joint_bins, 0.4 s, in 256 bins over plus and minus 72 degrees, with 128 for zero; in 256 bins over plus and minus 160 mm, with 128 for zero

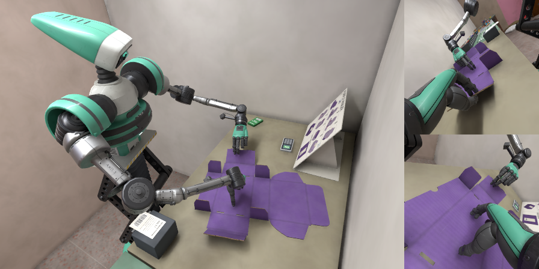R joints 53 20 -69 67 89 -65 -71, 459 3 17, 2 0 -100, -24 97 -1, 84, tips 15 -3 124, 24 97 125, 6 94 125, -10 40 66, -22 39 60. L joints 20 50 -26 76 113 -75 -94, 426 259 48, 5 -36 -93, -8 93 -37, 3, tips 15 -36 125, 24 -53 126, 6 -54 125, -10 -40 66, -22 -39 60. Torso joints 383. Base. Camera 621 -675 792, -31 78 -55, 95 31 -10

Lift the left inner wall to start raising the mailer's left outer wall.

128 128 128 128 128 128 128 237 128 128 128 128 128 128 128 130 128 128 128 128 128 128 128 129 128 128 127 128 128 128 0 132 103 114 124 141 121 127 139 121 128 128 126 129 128 126 128 128 128 128
